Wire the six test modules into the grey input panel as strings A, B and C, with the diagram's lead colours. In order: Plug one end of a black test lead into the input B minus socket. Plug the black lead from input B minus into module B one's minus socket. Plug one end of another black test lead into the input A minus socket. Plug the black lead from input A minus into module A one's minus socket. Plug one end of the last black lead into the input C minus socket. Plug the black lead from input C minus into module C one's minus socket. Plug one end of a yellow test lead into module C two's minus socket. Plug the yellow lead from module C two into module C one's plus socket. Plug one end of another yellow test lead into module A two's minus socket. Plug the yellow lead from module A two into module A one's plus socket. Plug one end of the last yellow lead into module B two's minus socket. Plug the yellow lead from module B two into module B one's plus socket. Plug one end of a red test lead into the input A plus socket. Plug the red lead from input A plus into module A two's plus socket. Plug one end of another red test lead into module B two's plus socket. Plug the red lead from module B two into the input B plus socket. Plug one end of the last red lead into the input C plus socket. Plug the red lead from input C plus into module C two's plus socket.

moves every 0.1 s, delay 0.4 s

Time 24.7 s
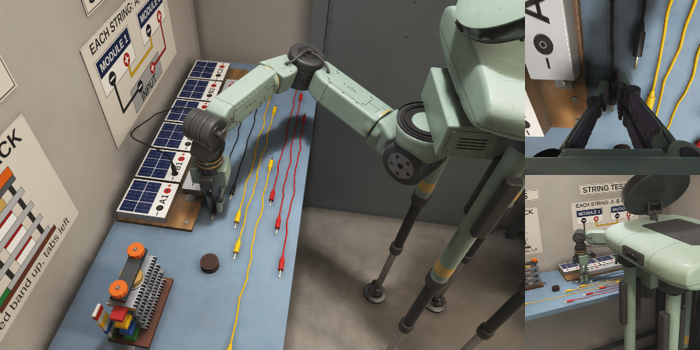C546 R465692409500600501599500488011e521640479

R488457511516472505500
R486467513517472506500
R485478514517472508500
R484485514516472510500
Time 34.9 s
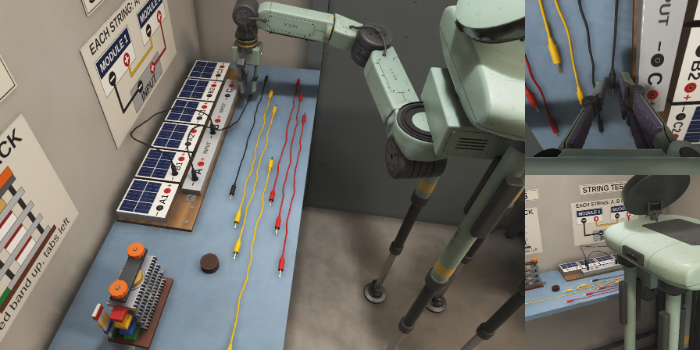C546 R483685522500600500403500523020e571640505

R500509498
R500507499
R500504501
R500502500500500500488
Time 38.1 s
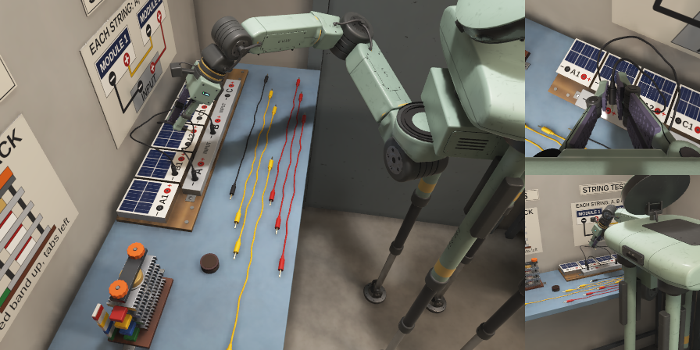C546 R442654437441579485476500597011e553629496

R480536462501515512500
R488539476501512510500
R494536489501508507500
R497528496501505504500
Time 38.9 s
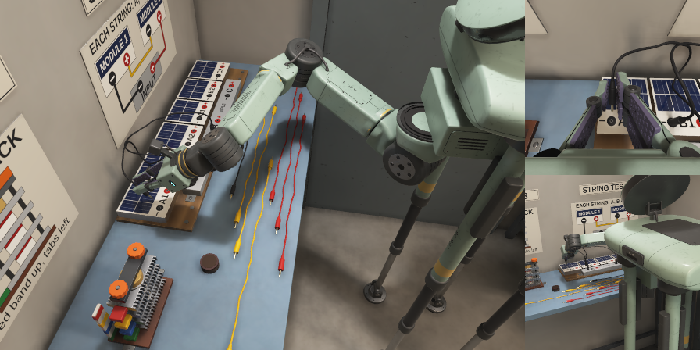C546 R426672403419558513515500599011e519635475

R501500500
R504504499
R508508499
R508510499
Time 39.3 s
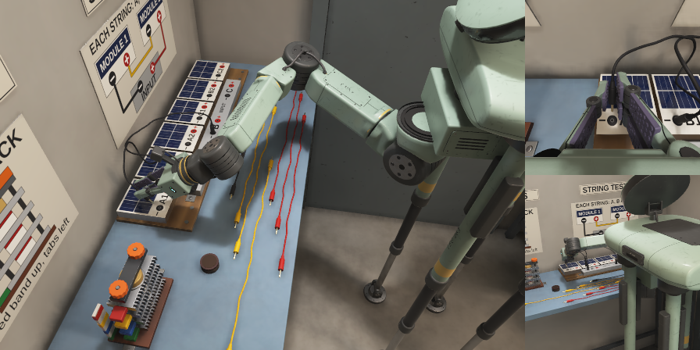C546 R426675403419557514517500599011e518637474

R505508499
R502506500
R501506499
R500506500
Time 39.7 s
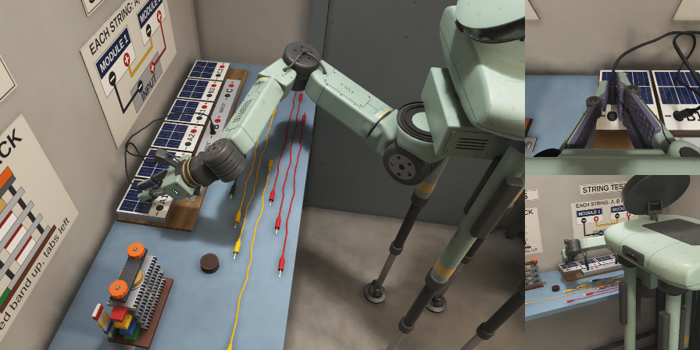C546 R428677403419557514517500599011e518637474

R500506500
R501504500500500498500
R502503499499500496500
R504501499499500494500
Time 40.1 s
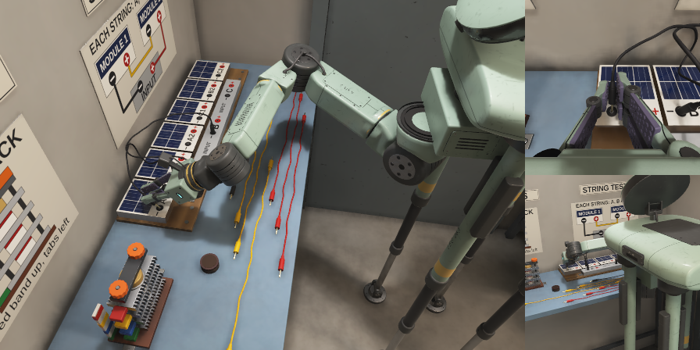C546 R429680402419557514517500599011e518639475

R506500499499500493500
R506500499499500493500
R506501499498500493490
R506501498499500493500
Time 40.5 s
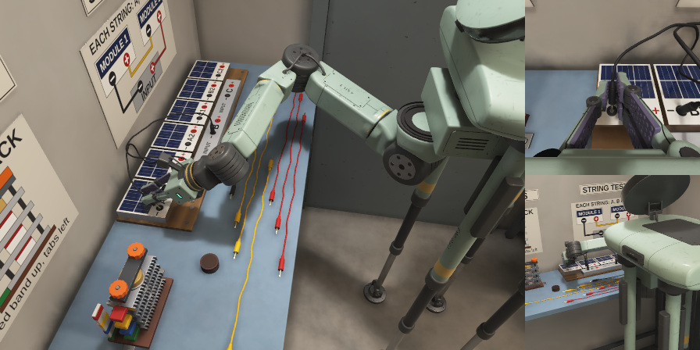C546 R429680403420559514517500599011e518639475

R506501498499500493500
R505502498499500493500
R504502499498500495500
R503502499499499497500
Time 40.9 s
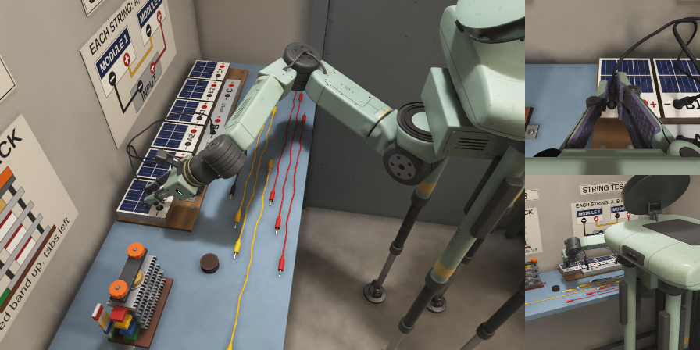C546 R431679402426566512517500599012e518638475

hold
hold
R501505500
R501510500
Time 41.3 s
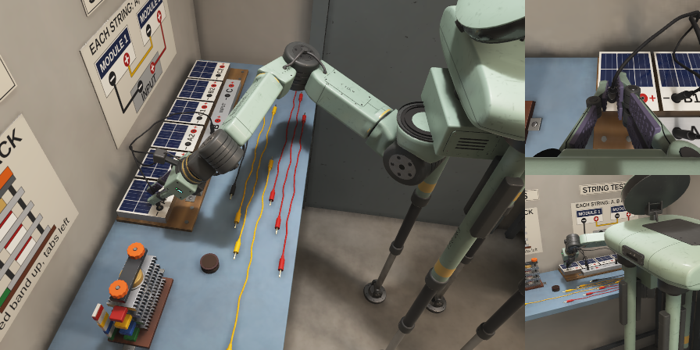C546 R432679402431571512517500599011e518637474

R501514500
R501515500
R500517500
R500517500
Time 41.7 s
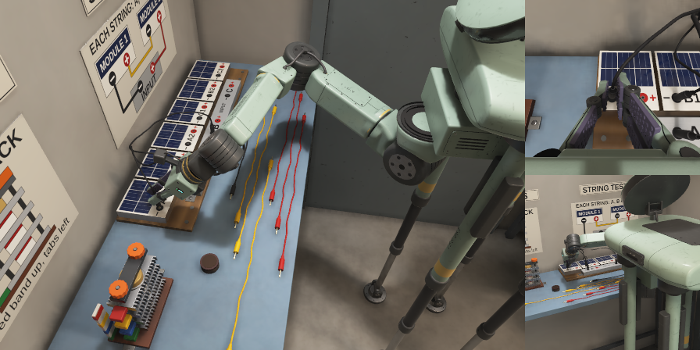C546 R433679402431571511516500599011e518637474

hold
hold
R500509500
R500505500
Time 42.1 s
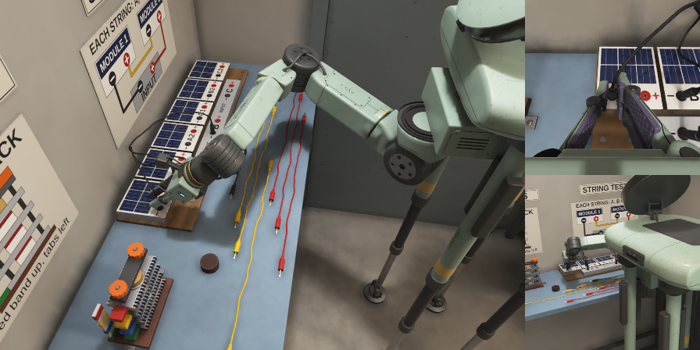C546 R433682402430570511516500599011e518639475

R500502500
R500500500
R500499500
hold
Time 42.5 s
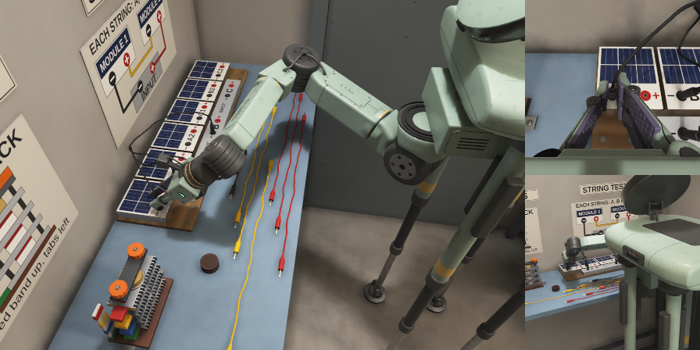C546 R433682402430570512516500599011e518639475

hold
R500499500500500499510
R500499500500500499509
hold
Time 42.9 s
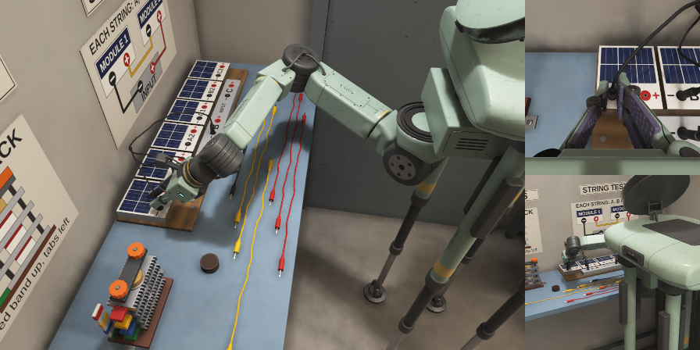C546 R433682402431572511516500599011e518639474

hold
hold
hold
R503493500e503493500
R508478499500498499500
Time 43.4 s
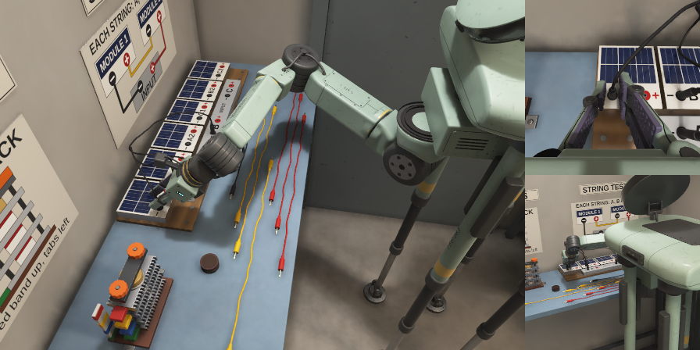C546 R433682402432572511516500599020e518638474

R515460501499496497500
R521448505499494495500
R526448516499491494500
R529453530500488493500
R530465545500487492500
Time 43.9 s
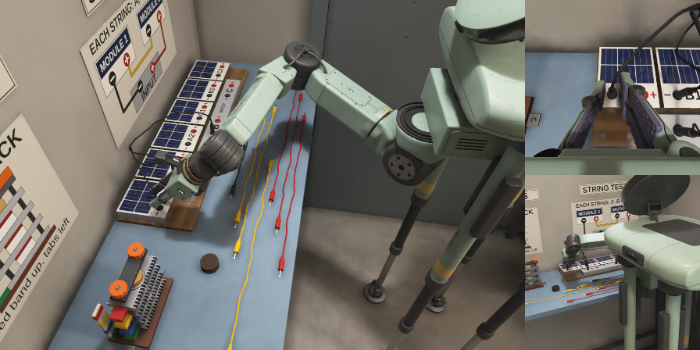C546 R435676401432573510514500599020e520634475

R529478555500486491500
R527490562500485491500
R526497565501485492500e540526531
R525500565501486492500e537527526
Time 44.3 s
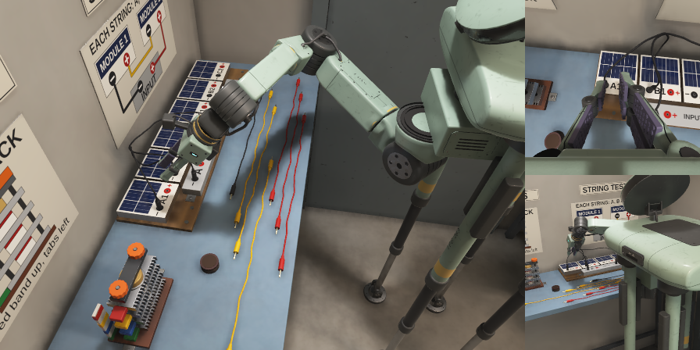C546 R446656410438578501501500600020e534629485

R525501565502486492500e533524520
R525502567502486492500
R525501567503486493500
R525501565503486493500
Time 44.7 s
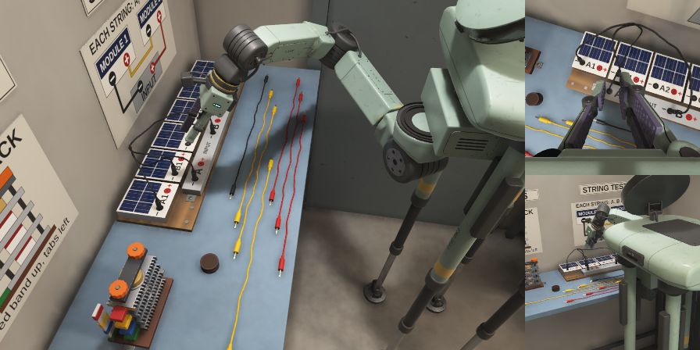C546 R455652432447584491483500599020e546636496

R525501566503486493500e524501506
R525502567504485492500e527488503
R525501566504486493500e527477500
R526500565505486493500e523472497
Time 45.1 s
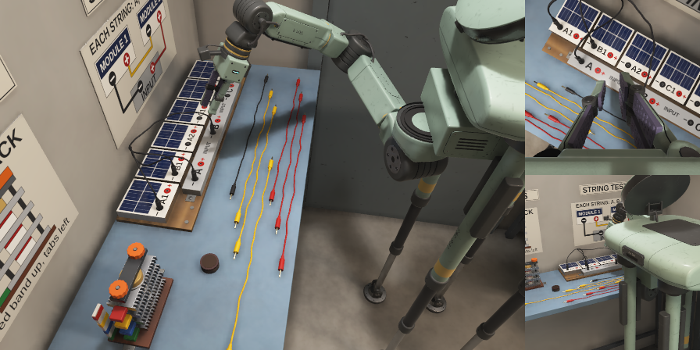C546 R465652458458589484464500593020e559644503

R526500567505486494500e516477496
R525501565505486494500e509478494
R525501567505486494500e500484495
R524501564506486495500e493489496
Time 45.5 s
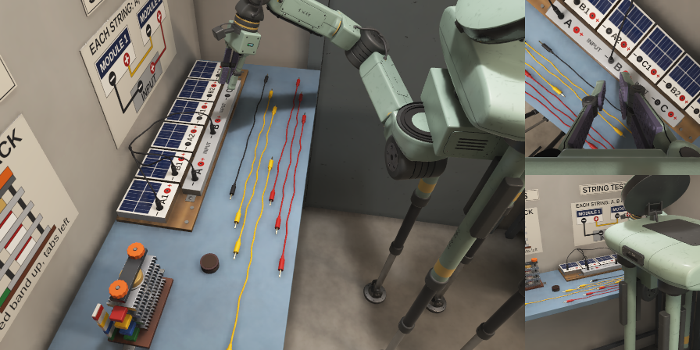C546 R474652485470593480446500584020e570641505

R524503565506485495500
R524510563507484495500
R523520560508481494500
R519535552509479494500
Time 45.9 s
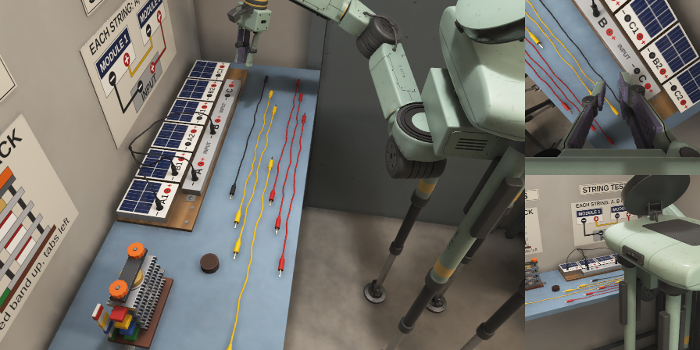C546 R484652512481596481430500572020e574633503

R514548539510477495500
R508555525509478497500e513516508
R504551512507482498500e517513507
R501541505506486499500
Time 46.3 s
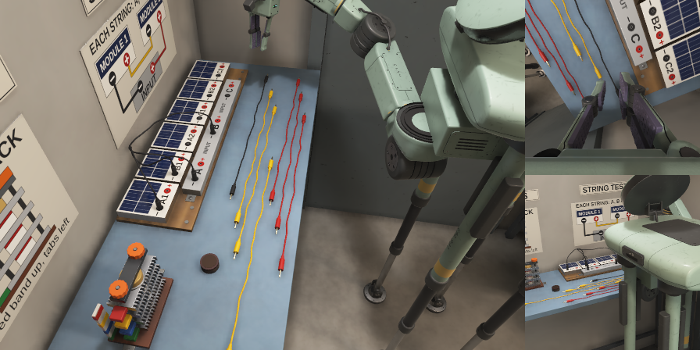C546 R495657541493599487414500550020e567633502

R500532501504490499500
R500520501503494499500
R500509500501497500500
hold
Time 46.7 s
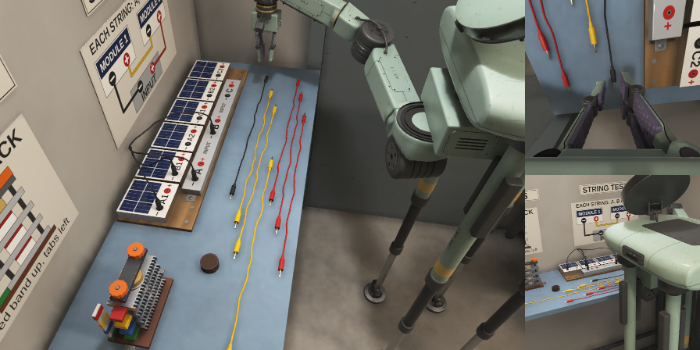C546 R498675550499600496404500527020e571638504

hold
R499504498
R499510496
R499515496
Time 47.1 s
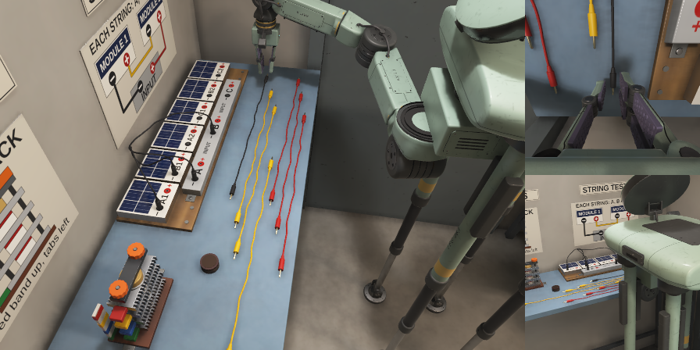C546 R498685550500600500401500516020e574642506

R499516496
R499515497
R499513498
R500510499
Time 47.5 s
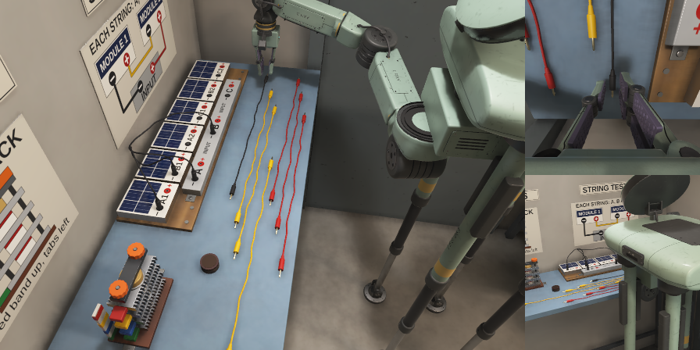C546 R497686549500600500401500516020e575642506

R500507499
hold
R500501500500500500488
hold
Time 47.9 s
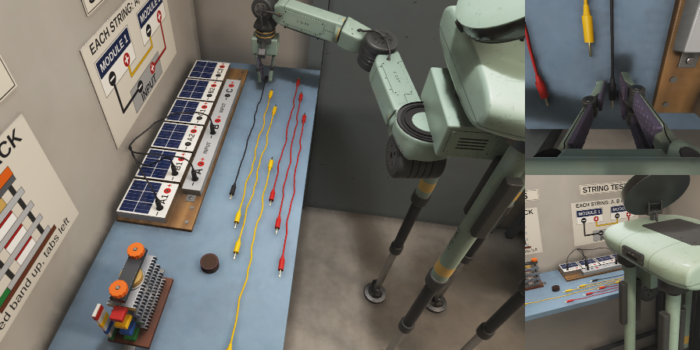C546 R497692548500600500401500517020e576645507

hold
hold
hold
hold
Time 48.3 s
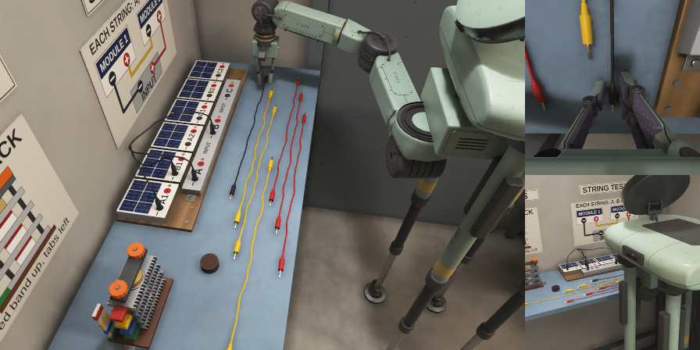C546 R497694548500600500401500516020e577646507

R500497500500501500500
R498485498498505500500
R495469496496510501500
R492452494493516502500
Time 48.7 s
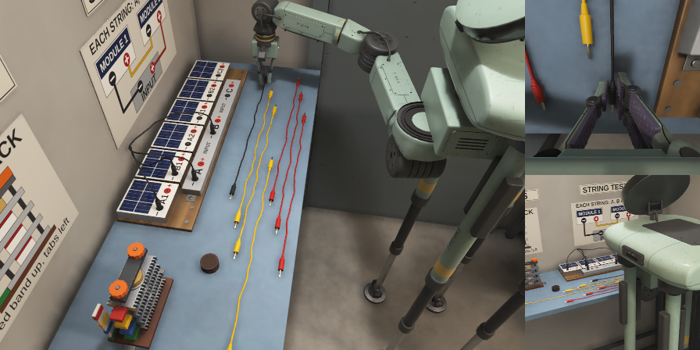C546 R497694548500600500401500516011e577646507

R490442492492521503500
R486441488490525505500
R482447484488527507500
R478458482487528509500
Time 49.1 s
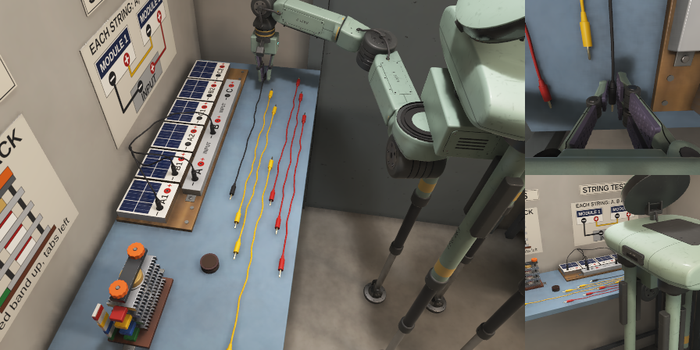C546 R496688547499600497403500523011e575644506

R474467480487529511500
R473478479488528513500
R471485478488528516500
R470492477489528517500
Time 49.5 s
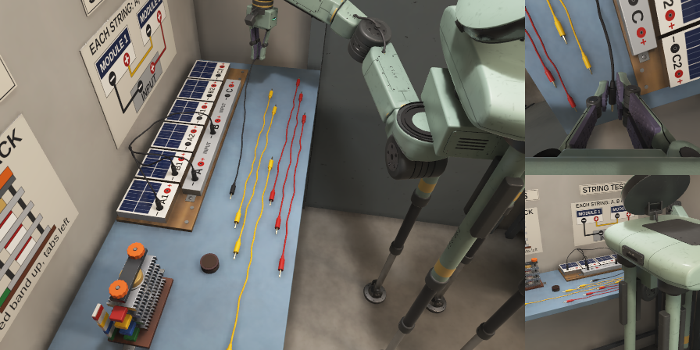C546 R491665543490598485416499554011e567635503

R470498477491528518500
R469504477493528519500
R471509478495527520500
R473518480497526520500
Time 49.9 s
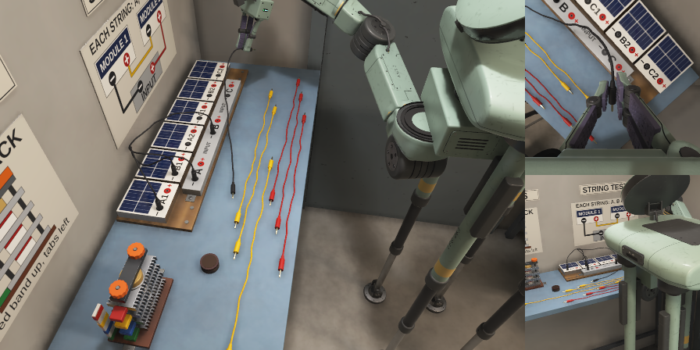C546 R480655534466591477444499583011e572635504

R476526482499526519500
R482534487500521516500
R488538490501516513500
R494534494501511509500
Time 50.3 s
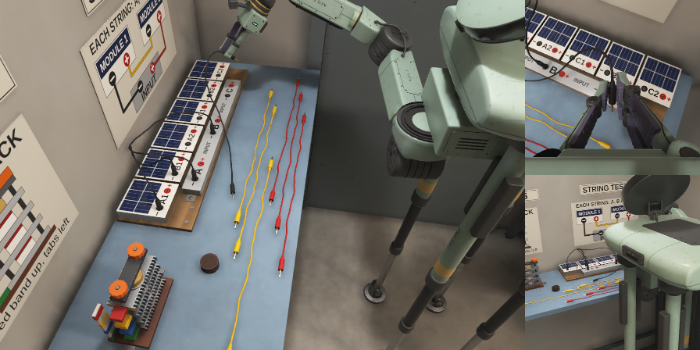C546 R468656525437577488480499598011e586642507

R498525496500506505500
R500513498500502502500
R500506500500501500500
hold
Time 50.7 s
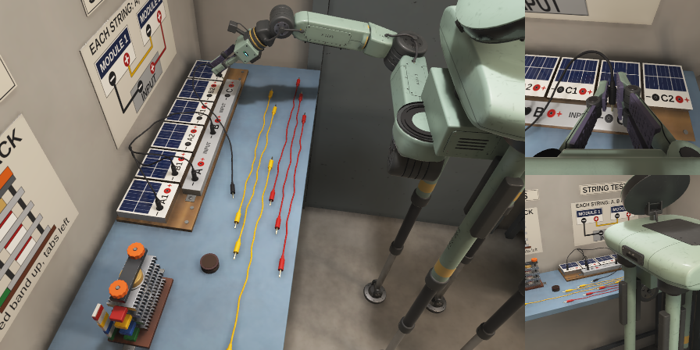C546 R460668519421561509511500599011e597647507

R500500500
hold
R501501500
R505505500
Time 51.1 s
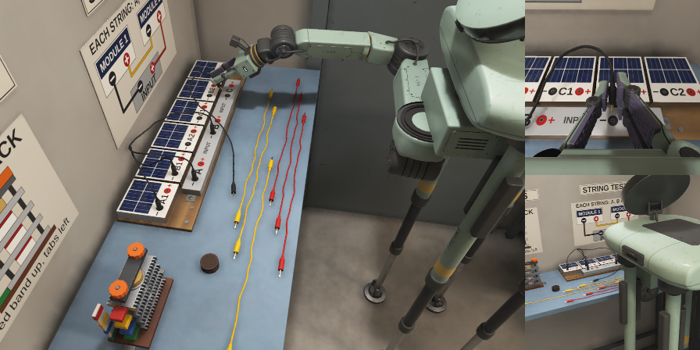C546 R460674518419557513516500599011e599650507

R508509500
R507510499
R504508499
R502507499
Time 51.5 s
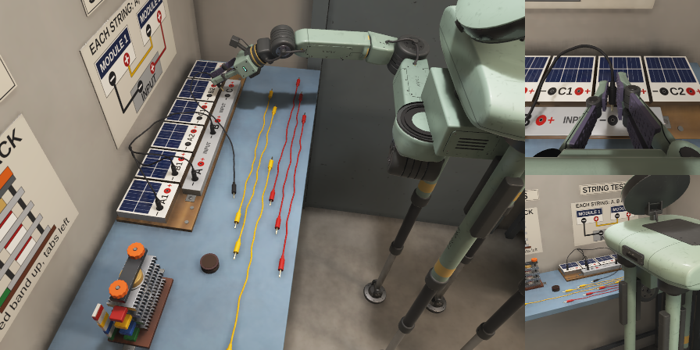C546 R460675518419557514517500599011e599649507

R502506500
R501506500
R500505500
R501504500500500498500
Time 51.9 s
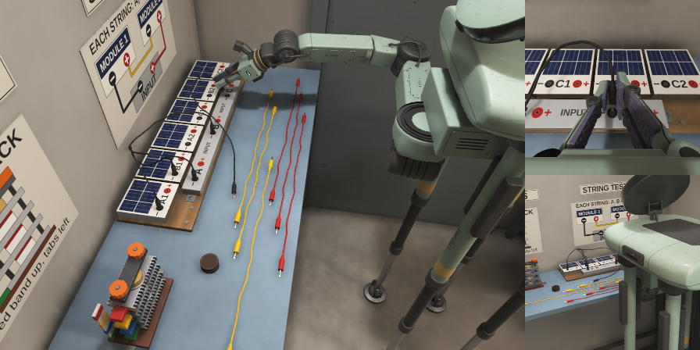C546 R462679518419557514517500599011e602652507

R502503499499500496500
R504502499499500494500
R506501499498500493500
R507501499498500492500
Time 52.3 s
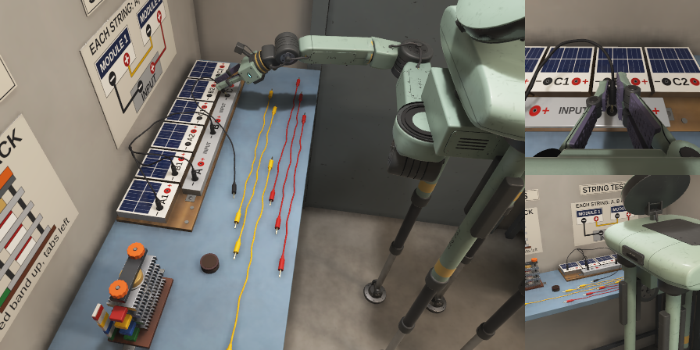C546 R463680518419557514517500599011e602653507

R506501499498500492490
R505501498499500493500
R505501498499500493500
R505502499499500494500
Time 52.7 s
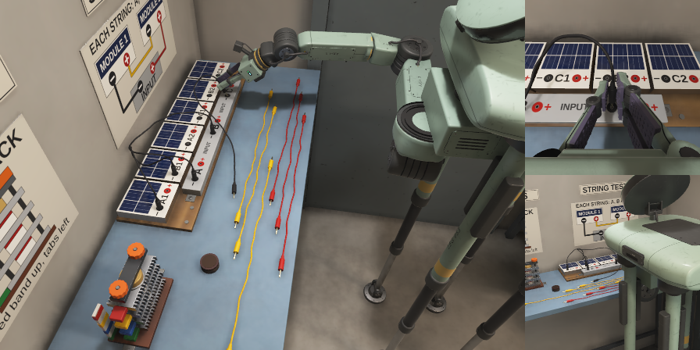C546 R464679518423562513517500599012e601650506

R504502499499500495500
R503502500499500496500
hold
R501501500
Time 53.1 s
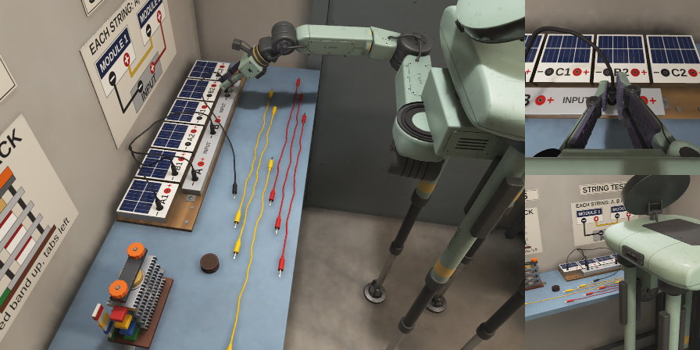C546 R466679517429570512516500599011e599645506

hold
hold
R501505500
R501509500
